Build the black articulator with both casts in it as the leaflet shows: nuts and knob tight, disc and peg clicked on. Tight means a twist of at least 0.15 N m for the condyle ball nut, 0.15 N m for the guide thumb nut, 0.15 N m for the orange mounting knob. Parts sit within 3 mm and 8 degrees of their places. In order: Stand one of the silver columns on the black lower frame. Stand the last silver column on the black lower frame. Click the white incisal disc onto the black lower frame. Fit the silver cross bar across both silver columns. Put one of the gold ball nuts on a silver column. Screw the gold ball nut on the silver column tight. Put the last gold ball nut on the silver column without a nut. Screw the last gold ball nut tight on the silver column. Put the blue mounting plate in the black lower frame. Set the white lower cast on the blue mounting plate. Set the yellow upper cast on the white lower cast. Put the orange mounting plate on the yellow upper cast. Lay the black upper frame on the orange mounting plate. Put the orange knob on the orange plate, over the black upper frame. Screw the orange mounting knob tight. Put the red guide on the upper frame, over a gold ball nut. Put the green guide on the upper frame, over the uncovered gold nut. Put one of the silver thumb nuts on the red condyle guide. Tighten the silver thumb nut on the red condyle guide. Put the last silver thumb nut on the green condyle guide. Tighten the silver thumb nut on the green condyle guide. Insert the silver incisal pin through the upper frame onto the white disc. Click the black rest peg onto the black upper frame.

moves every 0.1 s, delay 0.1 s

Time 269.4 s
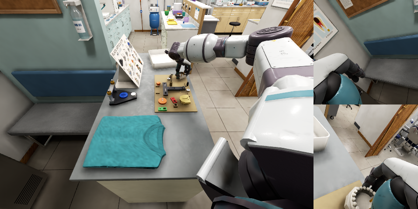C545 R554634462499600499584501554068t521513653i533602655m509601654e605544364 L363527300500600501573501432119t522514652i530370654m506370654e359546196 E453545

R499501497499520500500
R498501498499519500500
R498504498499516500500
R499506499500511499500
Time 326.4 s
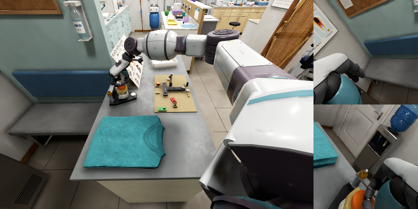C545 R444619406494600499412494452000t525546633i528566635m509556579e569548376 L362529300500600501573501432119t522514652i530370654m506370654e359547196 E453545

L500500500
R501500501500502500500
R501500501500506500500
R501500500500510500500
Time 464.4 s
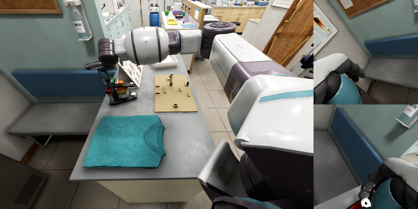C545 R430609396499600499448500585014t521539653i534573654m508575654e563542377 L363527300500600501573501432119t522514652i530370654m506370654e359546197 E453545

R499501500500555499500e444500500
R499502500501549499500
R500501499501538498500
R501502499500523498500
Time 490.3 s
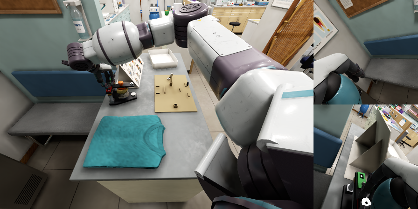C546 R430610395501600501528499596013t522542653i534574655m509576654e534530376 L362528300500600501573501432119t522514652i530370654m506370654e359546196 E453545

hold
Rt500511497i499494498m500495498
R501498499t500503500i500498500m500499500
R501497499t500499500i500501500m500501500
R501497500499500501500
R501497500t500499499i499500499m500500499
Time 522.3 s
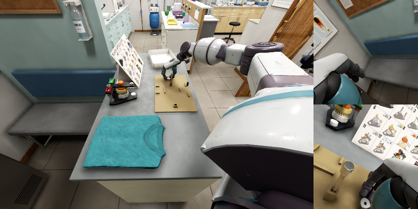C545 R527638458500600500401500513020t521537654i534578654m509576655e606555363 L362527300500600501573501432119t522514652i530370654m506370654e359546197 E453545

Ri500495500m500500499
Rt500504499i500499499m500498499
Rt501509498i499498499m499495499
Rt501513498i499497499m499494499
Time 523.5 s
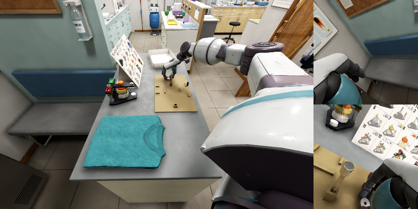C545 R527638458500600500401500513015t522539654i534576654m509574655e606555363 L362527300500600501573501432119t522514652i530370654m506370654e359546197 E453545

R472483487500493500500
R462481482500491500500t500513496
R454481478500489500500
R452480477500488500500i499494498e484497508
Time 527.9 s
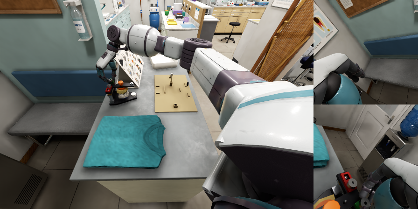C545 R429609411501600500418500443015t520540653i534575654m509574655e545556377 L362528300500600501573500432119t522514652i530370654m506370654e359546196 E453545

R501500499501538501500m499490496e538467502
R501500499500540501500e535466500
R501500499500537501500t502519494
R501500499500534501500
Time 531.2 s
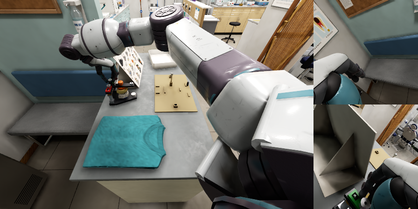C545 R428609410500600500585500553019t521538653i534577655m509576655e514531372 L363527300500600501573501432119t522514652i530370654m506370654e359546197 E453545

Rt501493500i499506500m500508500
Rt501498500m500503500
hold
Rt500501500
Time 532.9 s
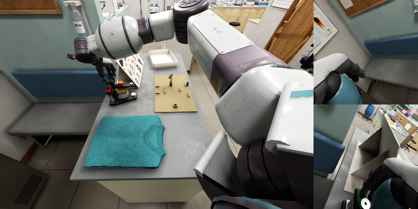C545 R428609410501600500513500599033t521531653i533584655m509585655e534526376 L362528300500600501573501432119t522514652i530370654m506370654e359547197 E453545

R502500501499444501500
R502500501499449501500e550505500
R502499501500455502500
R501499501500459502500
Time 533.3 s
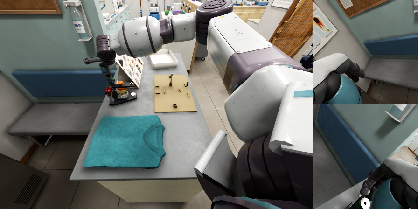C545 R428609410502600500443501582033t521531653i533584655m509585655e554528377 L362528300500600501573501432119t522514652i530370654m506370654e359547196 E453545

R501501501499463501500
R500501502498467501500e511506500
R500500502499469502500
R500500501499469501500
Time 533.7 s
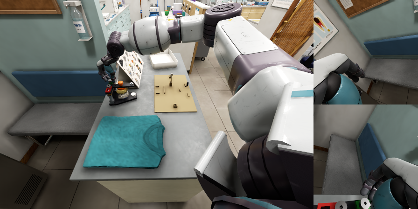C545 R429609410501600501410501544033t521531653i533584655m509585655e562529376 L362528300500600501573501432119t522514652i530370654m506370654e359546196 E453545

R500497502499469501500
R500499501499470500500e495529502
R501501501499470500500e492538502
R501502501499466500500e483543502
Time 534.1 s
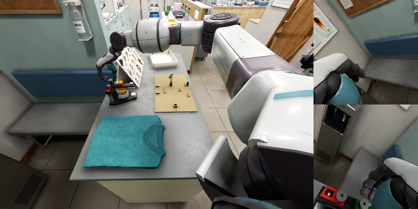C545 R429608410500600501400500503033t521531653i533584655m509585655e562536377 L362527300500600501573501432119t522514652i530370654m506370654e359546197 E453545

R500501502499461500500e470545501
R499501501499459499500e460542499
R499501500499463499500
R499502500499471499500
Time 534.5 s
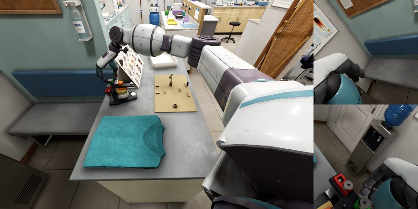C546 R429608410499600501412500452033t521531653i533584655m509585655e553553377 L362528300500600501573501432119t522514652i530370654m506370654e359546196 E453545

R500499500499483499500
hold
hold
R500500500
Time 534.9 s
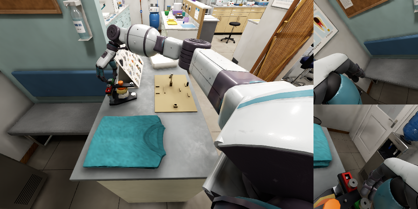C545 R429608410499600500424500435033t521531653i533584655m509585655e544556377 L362528300500600501573501432119t522514652i530370654m506370654e359546197 E453545

hold
hold
hold
R499501500
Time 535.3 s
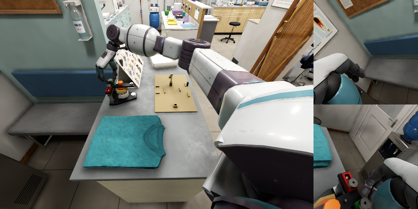C545 R429609410500600500424500435033t521531653i533584655m509585655e543556377 L362528300500600501573501432119t522514652i530370654m506370654e359546196 E453545

hold
hold
hold
R501502499
R501503499t500502500i500498500m500498500
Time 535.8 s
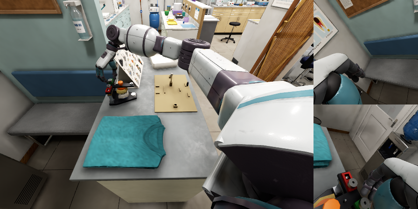C545 R429609410500600500424500435033t521531653i533584655m509585655e543556377 L362528300500600501573501432119t522514652i530370654m506370654e359546197 E453545

Rt500506500i500495500m500494500
Ri500495500
Rt500505500i500495500m500494500
Rt500505500i500495500m500494500
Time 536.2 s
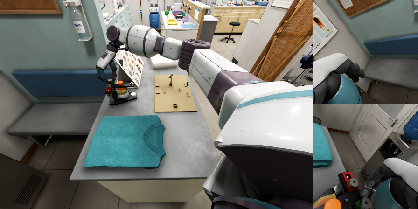C545 R429610410500600500424500435023t522536653i533580655m509579655e543557377 L362528300500600501573501432119t522514652i530370654m506370654e359546196 E453545

Rt500505500i500495500m500494500
Rt500505500i500494500m500500499
Rt500502500i500499500m500498499
Rt500508498i499497499m500494498
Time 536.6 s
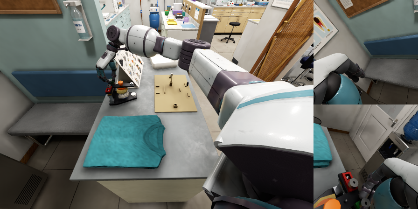C545 R429609410500600500424500435016t522539654i534575655m509577655e543557377 L362528300500600501573501432119t522514652i530370654m506370654e359546197 E453545

Rt501513496i499494498m499491497
R500500500500502500500t501514496i499494498
R500500500500512500500t501514496i499492498m499490497
R500500500500523500500m500491497e527496501
R501500500500532500500i499493498e536483502
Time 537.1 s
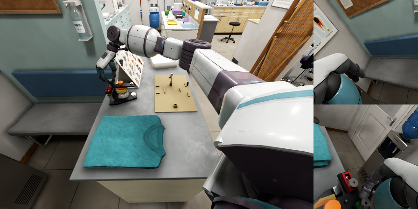C545 R429610410500600500420500439014t522540654i534574655m509575655e545557377 L362528300500600501573500432119t522514652i530370654m506370654e359546196 E453545

R501499499500537501500t501516495i499493497m500491496e538469502
R501500499500539501500t502519494i498492497m499490496e536466500
R501500499500538501500t502521493i498491497
R500500499501536501500t502520493
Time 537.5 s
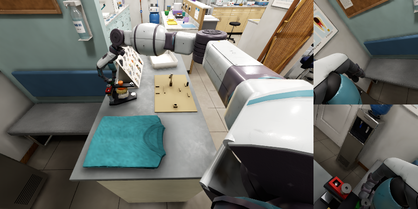C545 R429610410501600500401501484013t522540654i534574655m509575655e558547377 L362528300500600501573501432119t522514652i530370654m506370654e359546196 E453545

R499500499501534501500m500489496
R499500499501533501500e508481499
R499500499500533501500
R499500499500533500500
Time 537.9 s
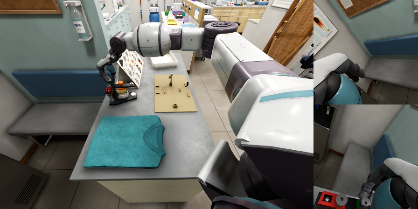C545 R429610410501600500405501532013t522541653i534574655m509575655e564540377 L362528300500600501573500432119t522514652i530370654m506370654e359546196 E453545

R499500499501533500500e491493501
R499499499501536500500
R499499499501540500500
R498500499501544500500e469494501
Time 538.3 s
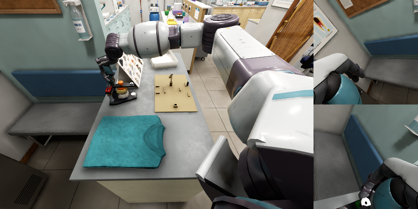C545 R429609409500600499430500571013t522541653i534574655m509575655e562536377 L363527300500600501573500432119t522514652i530370654m506370654e359546197 E453545

R498500499501550499500
R497500500500556499500e445497500
R497501500500559499500
R497500500500559498500e436502494
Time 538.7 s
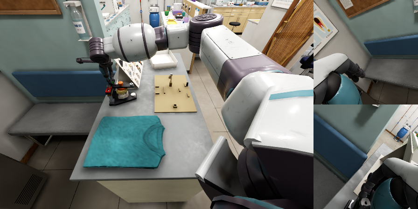C545 R428610410499600499490501600013t522541653i534574655m509574655e547536378 L362528300500600501573501432119t522514652i530370654m506370654e359547197 E453545

R498500500500559498500
R498500500500556498500e439499488
R499501499500545498500e449491488
R498500499500532498500e462484489
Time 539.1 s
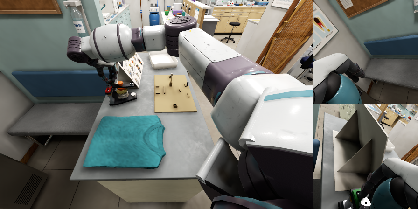C545 R428610410498600499565502576013t522541653i534574655m509574655e524538375 L362528300500600501573500432119t522514652i530370654m506370654e359547196 E453545

R499500500500517498500
hold
hold
R500500500t501518495i498492497m499490496
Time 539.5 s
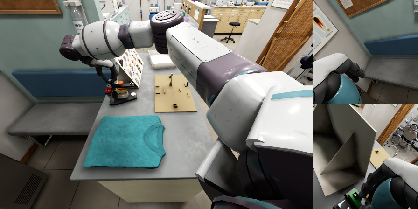C545 R428610410500600500584500554013t522541653i534574655m509574655e514534372 L362528300500600501573500432119t522514652i530370654m506370654e359547197 E453545

Rt500508498i499496499m500496498
Rt500500499i500501500m501500500e499493499
Rt500499500m500501500
R500499500i500501500
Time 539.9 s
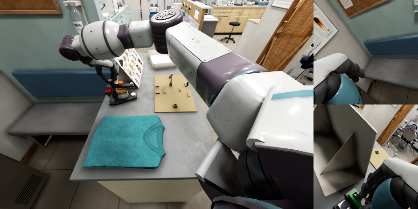C545 R428610410500600500584500554015t522539653i534574655m510575655e514533372 L362528300500600501573501432119t522514652i530370654m506370654e359546196 E453545

Ri500501500m500501500
Rt500499500i500502500m500502500
R500500500t500495499i500506499m500507499
Rt500491500i500509500m500511499
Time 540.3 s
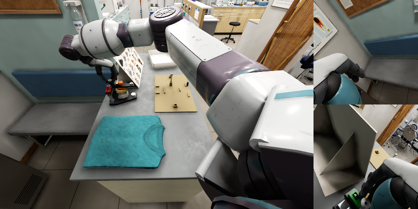C545 R428610410500600500584500554019t522538653i534577655m509577655e514532372 L362528300500600501573501432119t522514652i530370654m506370654e359546196 E453545

Rt500493500m500508499
Rt500497500m500503500
Ri500501500m500499500
Rt500501500
hold
R500498499e499493499
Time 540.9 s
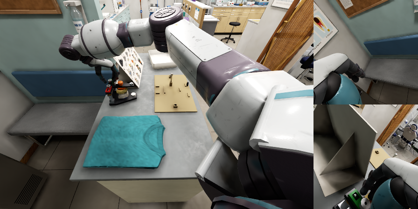C545 R428610410500600500584500554034t522531653i534585655m509585654e514532372 L362528300500600501573501432119t522514652i530370654m506370654e359546196 E453545

Re498492499
R499496499
R500499499500495500500
R499499500500488500500
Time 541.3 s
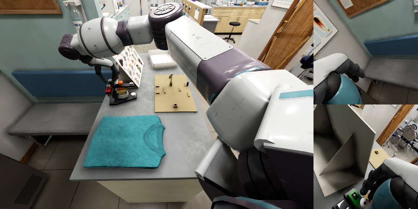C545 R428609409500600500584500554033t522531653i534585655m509585654e513530371 L362528300500600501573500432119t522514652i530370654m506370654e359546197 E453545

R501500500500478500500
R501500500500469500500e527489506
R501499499500460500500
R501499499500452501500
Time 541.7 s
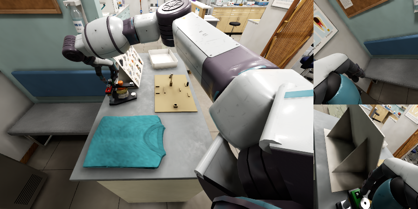C546 R428609409501600500561500579033t522531653i534585655m509585654e520527373 L362528300500600501573500432119t522514652i530370654m506370654e359546196 E453545

R502500499500446501500
R502500500500444501500
R502500500500444501500e560505505
R502500501499445501500
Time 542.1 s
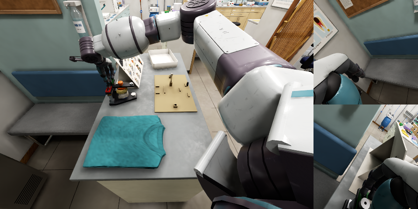C545 R428609409502600500491500600033t522531653i534585655m509585654e540526376 L362528300500600501573501432119t522514652i530370654m506370654e359547196 E453545

R502500501499449502500e548504500
R502500501499455502500
R501499501499460502500
R501500501499464501500
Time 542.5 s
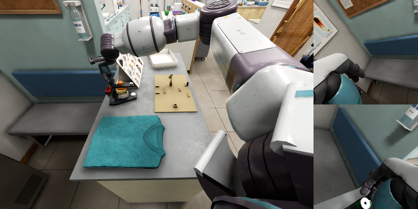C545 R428609409502600501430501572033t522531653i534585655m509585654e558528377 L362528300500600501573501432119t522514652i530370654m506370654e359546197 E453545

R501500502499467501500
R500500501499469501500e506507500
R500500501499469501500
R500500501499469501500e498520502
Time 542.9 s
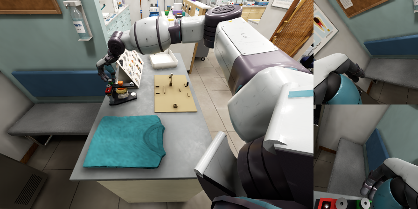C546 R429609409501600501406501533033t522531653i534585655m509585654e563531377 L362528300500600501573501432119t522514652i530370654m506370654e359547196 E453545

R500500502499470501500e497531502
R501501502499470500500e492538502
R500500502499466500500e481542502
R500501501499460499500e470546500
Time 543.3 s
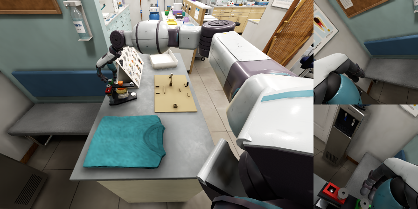C545 R429608410500600501400500491033t522531653i534585655m509585654e561541377 L362528300500600501573501432119t522514652i530370654m506370654e359546196 E453545

R500501501499459499500e460542499
R500501500498463499500
R500502500498472499500
R499500500499485499500
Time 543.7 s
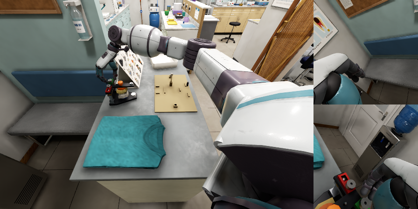C546 R429609410499600500419500441033t522531653i534585655m509585654e549556377 L362528300500600501573501432119t522514652i530370654m506370654e359546196 E453545

R500500499500495499500
hold
R501500500
hold
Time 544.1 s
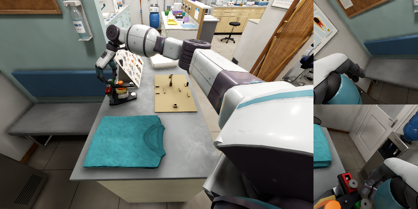C545 R429608410500600500424500435033t522531653i534585655m509585654e543557377 L362528300500600501573501432119t522514652i530370654m506370654e359546197 E453545

hold
R499503500
R499505501t500501500i500497500m500498500
Rt500505500i500494500m500495500
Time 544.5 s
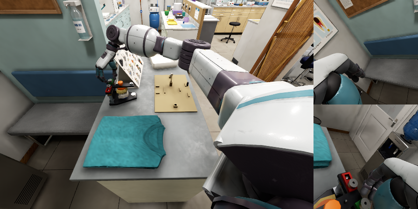C545 R429609410500600500424500435033t522531653i534585655m509585654e543557377 L362528300500600501573501432119t522514652i530370654m506370654e359546197 E453545

hold
Rt499504500i500494500m500495500
Rt499504500i500494500m500495500
Rt500504500i500494500m500495500
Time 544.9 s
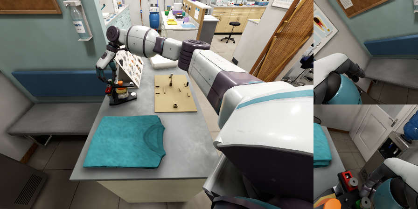C545 R428610410500600500424500435022t521536653i534578655m509579655e543557377 L362528300500600501573501432119t522514652i530370654m506370654e359546196 E453545

Rt500504500i499493500m499500500
Rt500501500i499498500m500499500
R501501500t501507498i499496498m500496498
Rt501513496i499493497m500493497
R500501500500502499500t501511497i499494498m499495498
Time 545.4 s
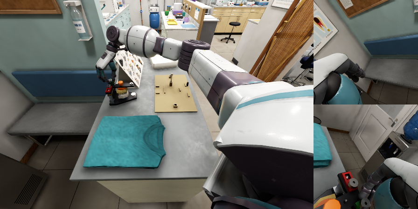C545 R428610410500600500424500435016t521539653i534574655m509577655e543557377 L362528300500600501573501432119t522514652i530370654m506370654e359546197 E453545

R500500500500511499500t501512497i499493498m499495498
R500500500500522500500t501511497e526495501
R501499500500532501500e538483502
R501499499500538501500t503513496i498492497m500495498e540468502
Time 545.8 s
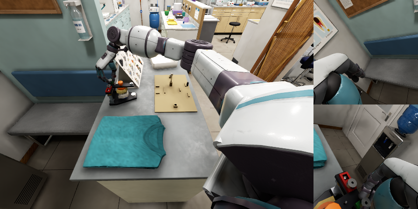C545 R429610410501600500415501447014t520540653i534574655m508575654e548557377 L362528300500600501573500432119t522514652i530370654m506370654e359546196 E453545

R501499499500540501500t503515496m500494498e535466501
R500499499500537501500t503516495i498491497m500493498
R499500499501535502500
R499500499501534501500t504516495m500493497e514484499
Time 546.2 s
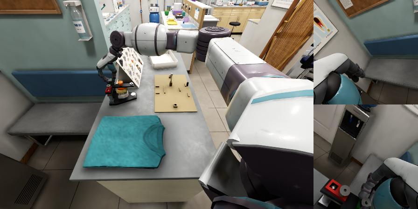C545 R429610410502600499400502497013t520541653i534573655m508575654e560545377 L362528300500600501573501432119t522514652i530370654m506370654e359546197 E453545

R499499499501534501500
R499499499501533500500e502481499
R499499499501533500500
R499499499501534500500
